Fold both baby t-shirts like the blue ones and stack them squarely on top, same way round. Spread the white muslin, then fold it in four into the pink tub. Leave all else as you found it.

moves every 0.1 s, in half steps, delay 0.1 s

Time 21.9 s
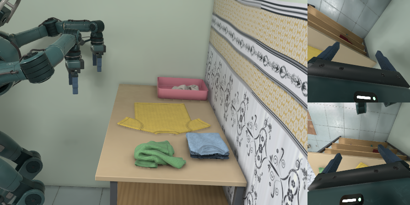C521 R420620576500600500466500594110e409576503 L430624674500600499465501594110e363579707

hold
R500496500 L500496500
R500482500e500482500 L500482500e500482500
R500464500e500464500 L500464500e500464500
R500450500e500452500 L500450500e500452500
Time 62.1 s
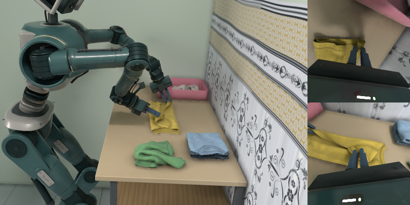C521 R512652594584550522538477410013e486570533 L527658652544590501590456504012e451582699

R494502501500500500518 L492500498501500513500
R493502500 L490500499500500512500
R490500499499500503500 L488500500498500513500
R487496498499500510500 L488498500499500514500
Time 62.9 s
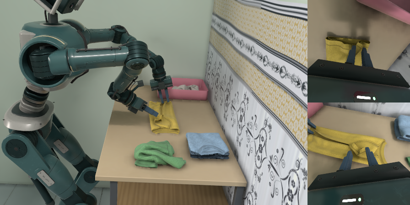C521 R507651593579557522540480410040e486568532 L522658651527596500596473504018e453581697

R486480497500500519500 L482486502495472508500
R492478495499500522500 L480480503494468506500
R495474496500500523500 L480470503494468506504
R494470494500500523500 L479462504494468506500
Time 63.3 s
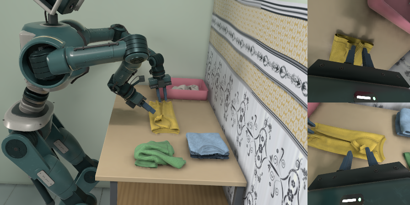C521 R504646593570568522542486410040e485559525 L518655652521598501595480525021e452579699

R496466493498500524500 L477456505494470506500
R499462494498500524500e483452468 L475450506494470506500
R499460494500500523500e481452469 L474444504494470506505
R499456494500500523500 L474440504494468506500
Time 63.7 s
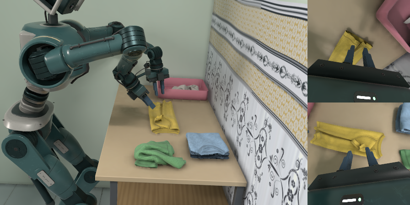C521 R503640591559578522544492411040e482553520 L514647652517599501589484543025e449577701

R500464496500500519500 L479452504496476505500
R501480497500500512500 L489476502497488502500
hold
hold
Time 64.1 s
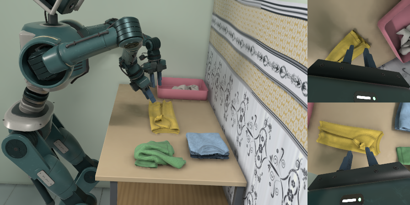C521 R503632591548585522545498411040e479546515 L510637653514599500581488558030e446573703

hold
R502504499495490503500 L504506500501508502500
R504508500490478506500 L509512499502516503500
R507512500488472507500 L511516498501520506500
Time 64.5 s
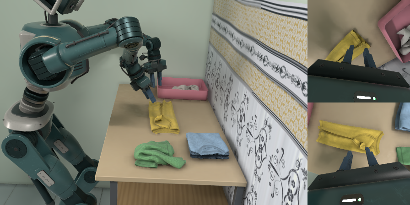C521 R503633590546586522547498412040e479546514 L510638653514599500582489557030e447574702

R507512500488472507500e498498501 L512518497501520506500
R506514499488472507500e499500503 L513520499500520504500
R507514500488474507500 L515522498502520503497
R507516500486474508500 L517522497502520503497
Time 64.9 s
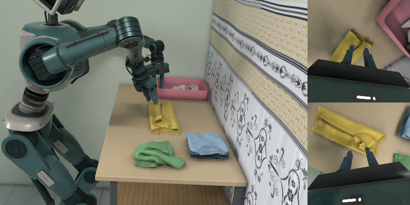C521 R505636590536590523566493425040e479547514 L513642653510600499590492543030e451576700

R507516500486472508500 L517522497503520505500e522502482
R509516499488472507500 L518524498501520506500e520502483
R509518499489472509500 L518524498500520504500
R509518499488472507500 L517524497500518504500
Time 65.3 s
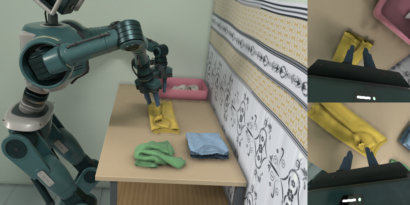C521 R506639590527594521578491438040e481549515 L516646652506600499595495530027e454576697

R509520499488472507500 L515522498502518503500
R509518499488474507500 L515520498502520503500
R509518499486474508500 L513518499500520504500
R509516499486472508500 L512516497500520504500
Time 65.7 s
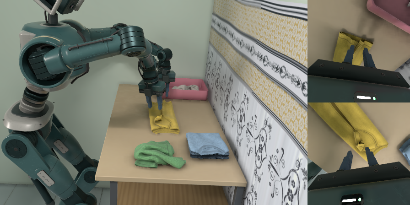C521 R508643590517597516590491457040e483555517 L520652652502600499599498515027e458579693

R507518500488472507503 L511512498502518503500
R507516500488474507500 L506508499501512502500
R507514500488474507500
R507512500488474507500 L500500500500500500500
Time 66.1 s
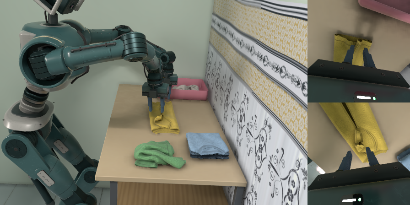C521 R510646590510599511596493474043e484559520 L521654651500600500600500505027e460580691

R507512500488472507500
R506512499488472507500
R504510500488474507500
R503506501491484505500
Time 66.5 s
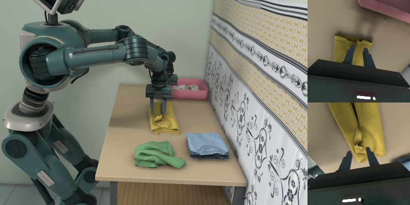C521 R511649590503600503600498494043e486564524 L521654651500600500600500505027e460580691

hold
hold
hold
R502506499 L500504500
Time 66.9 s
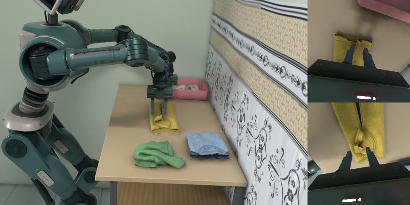C521 R511650590500600500600500502043e486565526 L521654651500600500600500505027e460580691

R502512499 L498510501
R500518500 L498516501
R500520500 L501518502
R500520500 L501518502
